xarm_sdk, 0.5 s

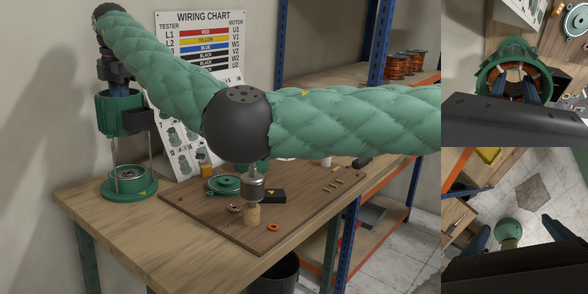R 686 -276 1133, 0 0 -100, 0 -100 0, 110. L 632 946 1037, 0 -1 -100, -88 -48 1, 34. Base. Camera -301 958 1296, 89 -27 -38, -29 -96 0
right.set_servo_cartesian([686.2, -275.8, 1133.1, 179.9, 0.1, 0.0])
right.set_gripper_position(850)
left.set_servo_cartesian([631.9, 946.2, 1036.7, 179.7, -0.3, -61.3])
left.set_gripper_position(261)
base.move(0.0, 0.0, 0.0)

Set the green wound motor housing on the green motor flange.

right.set_servo_cartesian([685.9, -276.2, 1133.2, 179.9, 0.1, 0.0])
left.set_servo_cartesian([630.6, 943.9, 1026.6, 179.2, 0.1, -61.8])
left.set_gripper_position(462)
base.move(0.0, -0.1, 0.0)
